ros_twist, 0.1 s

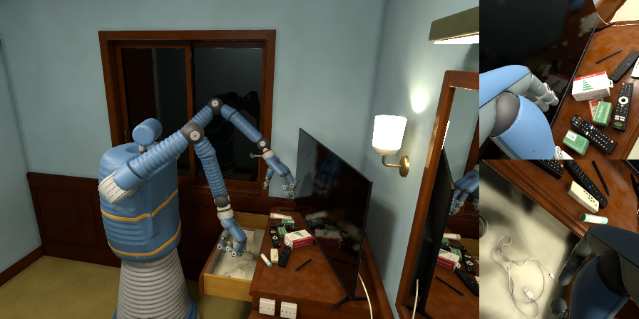R 520 -50 165, -32 -19 -93, 94 -15 -29, 14, tips 29 47 176, 31 103 179, 11 70 120, -18 64 107. L 740 361 402, 0 0 -100, -88 47 0, 154, tips 26 17 196, 37 -167 198, 7 -168 200, -22 -169 194. Camera 879 -1448 1195, -20 93 -31, 98 21 1

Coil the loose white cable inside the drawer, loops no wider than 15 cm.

right_twist: {linear: {x: -0.007, y: -0.001, z: -0.026}, angular: {x: 0.04, y: -0.42, z: -0.30}}
right_gripper: {position: 0.014}
right_thumb: {thumb_x: 0.000, thumb_y: 0.000, thumb_z: 0.000}
right_index: {index_x: 0.000, index_y: 0.000, index_z: 0.000}
right_middle: {middle_x: 0.000, middle_y: 0.000, middle_z: 0.000}
right_ring: {ring_x: 0.000, ring_y: 0.000, ring_z: 0.000}
left_twist: {linear: {x: 0.000, y: 0.000, z: 0.000}, angular: {x: 0.00, y: 0.00, z: 0.00}}
left_gripper: {position: 0.154}
left_thumb: {thumb_x: 0.000, thumb_y: 0.000, thumb_z: 0.000}
left_index: {index_x: 0.000, index_y: 0.000, index_z: 0.000}
left_middle: {middle_x: 0.000, middle_y: 0.000, middle_z: 0.000}
left_ring: {ring_x: 0.000, ring_y: 0.000, ring_z: 0.000}
